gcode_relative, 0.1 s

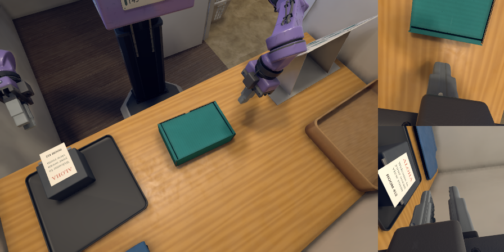R 344 -472 186, 98 10 -17, 17 1 98, 23. L 533 136 177, 0 -20 -98, -100 1 0, 0. Base. Camera 748 -216 713, -35 25 -90, 46 89 7

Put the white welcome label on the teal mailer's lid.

T1 G91 G1 X0.1 Y-0.1 Z-18.1
